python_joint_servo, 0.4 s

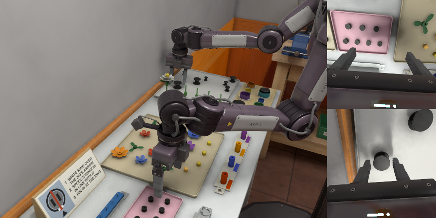R joints 38 -6 -6 48 23 -86 66, 627 -165 39, 0 0 -100, -99 -17 0, 48. L joints 7 1 45 101 -14 -107 -31, 380 482 91, 0 0 -100, 0 -100 0, 110. Torso joints 793. Base. Camera 149 1059 662, 35 -79 -51, -90 -43 5
right.servo_j([0.668, -0.111, -0.100, 0.836, 0.395, -1.502, 1.153])
right.gripper.move(0.048)
left.servo_j([0.121, 0.016, 0.785, 1.763, -0.249, -1.868, -0.544])
left.gripper.move(0.110)
torso.move(0.793)
base.move(0.000, 0.000, 0.000)

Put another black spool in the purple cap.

right.servo_j([0.669, -0.112, -0.099, 0.827, 0.393, -1.496, 1.154])
right.gripper.move(0.034)
